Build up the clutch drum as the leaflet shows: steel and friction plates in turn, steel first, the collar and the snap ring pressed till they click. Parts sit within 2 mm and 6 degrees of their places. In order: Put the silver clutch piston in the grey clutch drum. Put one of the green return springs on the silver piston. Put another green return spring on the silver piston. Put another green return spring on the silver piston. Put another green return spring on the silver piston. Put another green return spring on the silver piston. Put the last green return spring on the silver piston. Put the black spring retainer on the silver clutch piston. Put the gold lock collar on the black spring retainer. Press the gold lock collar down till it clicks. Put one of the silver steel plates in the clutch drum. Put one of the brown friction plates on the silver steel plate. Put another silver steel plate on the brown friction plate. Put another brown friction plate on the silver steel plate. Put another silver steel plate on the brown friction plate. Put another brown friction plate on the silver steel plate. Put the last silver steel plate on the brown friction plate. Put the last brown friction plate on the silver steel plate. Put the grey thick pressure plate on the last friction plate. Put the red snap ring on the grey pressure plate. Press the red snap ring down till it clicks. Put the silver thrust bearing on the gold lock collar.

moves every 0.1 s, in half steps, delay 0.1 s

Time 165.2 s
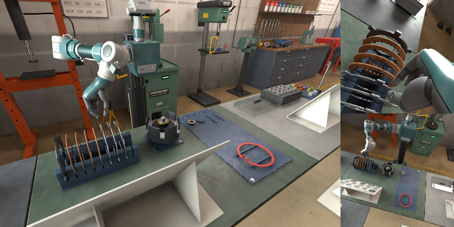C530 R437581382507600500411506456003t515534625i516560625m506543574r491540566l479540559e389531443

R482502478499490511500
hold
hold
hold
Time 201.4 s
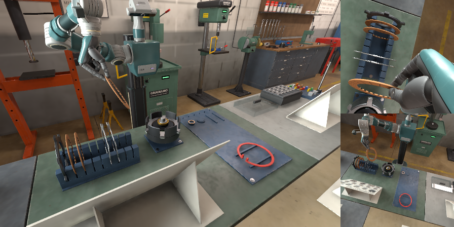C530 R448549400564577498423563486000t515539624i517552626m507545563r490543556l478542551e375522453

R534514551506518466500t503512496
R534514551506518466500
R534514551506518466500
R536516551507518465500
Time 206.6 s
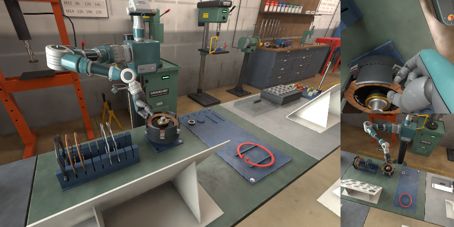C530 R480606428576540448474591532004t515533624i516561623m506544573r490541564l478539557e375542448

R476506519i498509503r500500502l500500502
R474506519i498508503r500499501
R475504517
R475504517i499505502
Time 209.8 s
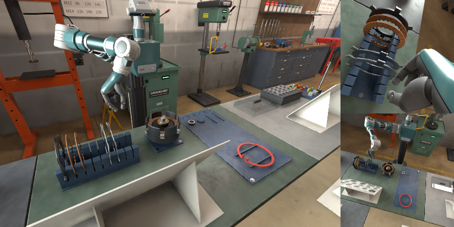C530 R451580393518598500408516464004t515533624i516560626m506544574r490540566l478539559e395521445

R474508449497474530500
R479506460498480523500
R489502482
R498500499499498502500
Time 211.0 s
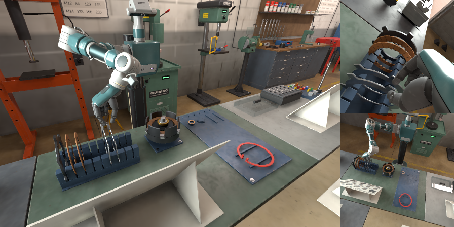C530 R445590383500600500414500449003t515533624i516560626m506544574r490540566l478539559e399524442

R501522504
hold
hold
hold
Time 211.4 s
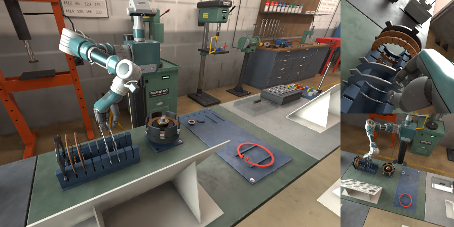C530 R445593384500600500414500449003t515533624i516559626m506544574r490540566l478539559e400525442

Rt500502500i500497500
Rt500505500i501495500
Ri501495500
Rt500505500i501494500
Rt500505500i500495500
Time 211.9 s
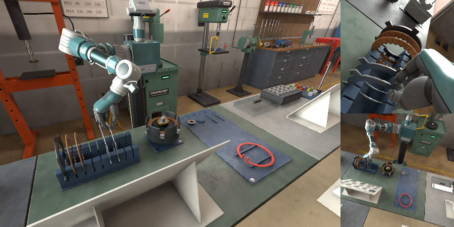C530 R445593383500600500414500450000t515538625i517555626m506544574r490540566l478539559e399525442

Rt500505500i500498500
Rt500504498i500495498
Rt501508496i502490496m500500498r500501498l501500498
Rt501511495i503486494m500500497r500500497
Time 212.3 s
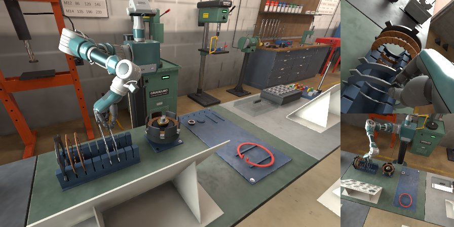C530 R445593384500600500414500450000t515539625i516554626m506544574r490540566l478539559e399525442

Ri502488496m500500497l501501497
Rm500500497r500500497
Ri501489496m500500497r500500497l500500498
Rm500500497r500500497l500500498
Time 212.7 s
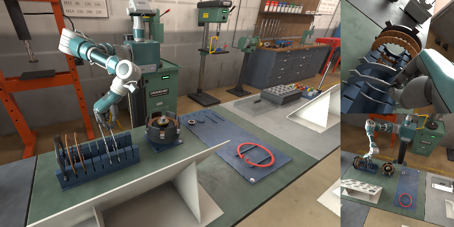C530 R445593384500600500414500450000t515539624i517552626m506544570r490540562l479540556e399525442

hold
Rm500500497r500500497l500501498
R501494502
R501478502
R501454504m500500497r500501498l500501498
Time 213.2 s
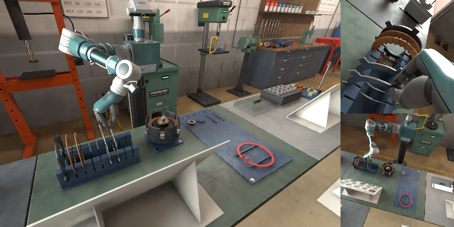C530 R445593383500600500414500450000t515539624i517552626m506544566r490540558l479541553e399525442

R502424506
R499402504
R499398504503500495500m500501499r499501499l500500499
R499406502507500488500
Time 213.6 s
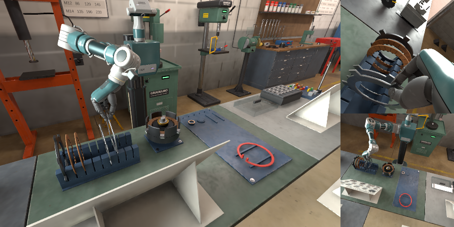C530 R445575383501600500414501450000t515539624i517552626m506544563r490541557l478542551e398519445

R496420501513500478500
R496430499515500471500r500502499
R497442505517502469500
R503452510515504469500
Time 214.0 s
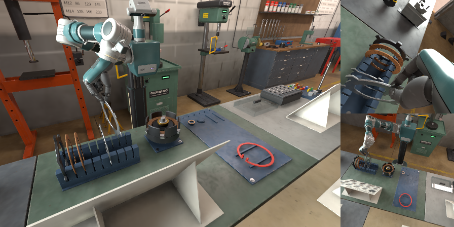C530 R445560383519598511415522451000t515539624i517552626m506545563r490543556l478542551e395516447

R507466519511508470500
R511476528508514469500e473502509
R518488539508518467500
R522496544506522466500
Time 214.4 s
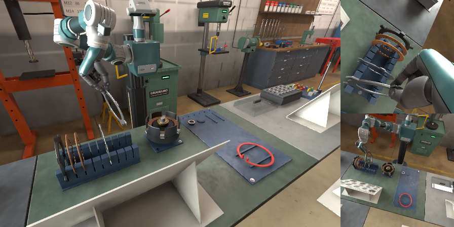C530 R447555387538591515418541459000t515539624i517552626m506545563r490543556l478542551e390517449

R523506548506522467500
R523508548504524468500
R525510549505524470500
R525508549505524470500
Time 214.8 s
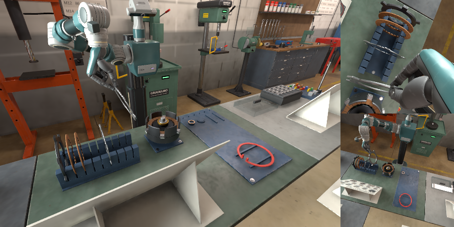C530 R453557396560580509424560474000t515539624i517552626m506545563r490543556l478542551e380522451

R525510549505522470500t503511496
R525510549504522468500
R525512549504524468500
R526510551505524470500
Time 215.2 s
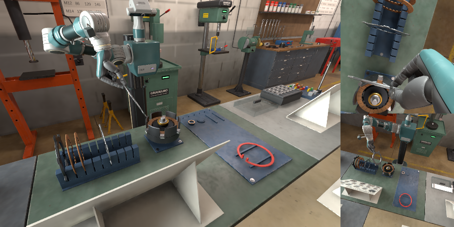C530 R459558405576565500436576488000t515538624i517552626m506545563r490543556l478542551e371528454

R526510551505522470500
R528510551505522470500
R528514551504524468500
R527516549504524466500
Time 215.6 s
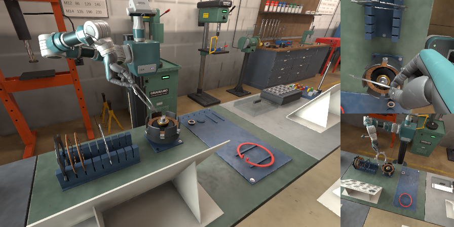C530 R464560415587548488452588500000t515538624i517552626m506545563r490543556l478542551e364534458

R528524544500524467500
R529534540498524469500
R529546534494522470500
R529554525491520471500e478524518
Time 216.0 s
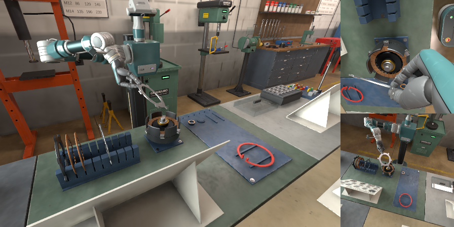C530 R471566423592528472473596507000t515538624i517552626m506545563r490543556l478542551e358540462

R530562521489520472500
R530566519487522472500
R530568519487520474500
R528564520487518474500
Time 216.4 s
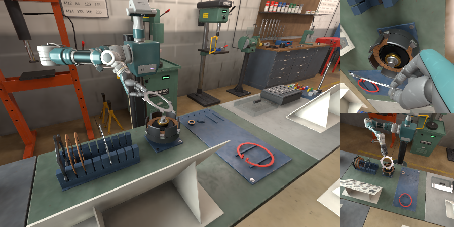C530 R476577426590507457493600502000t515538624i517553626m506545563r490543556l478542551e358544462

R523546517491512480500e511528485
hold
hold
hold
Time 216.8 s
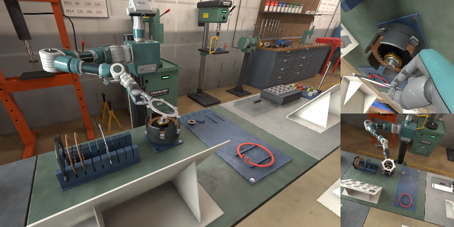C530 R480584428587495451504600498000t515538624i517553626m506545563r490543556l478542551e360547459

R501502502501502498500
R504518501508510490500
R507534502514518482500
R507544504517522477500
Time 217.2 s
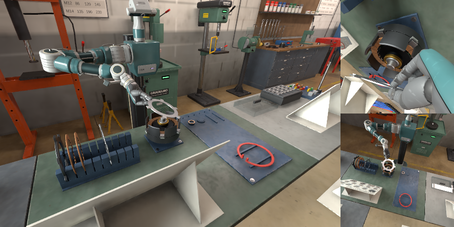C530 R480587428584494447508600501000t515538624i517553626m506545563r490543556l478542551e361549458

R505544505515520479500
R503538505511512487500
R501532504e497536505
R499528504499500498500t504512496e491550513
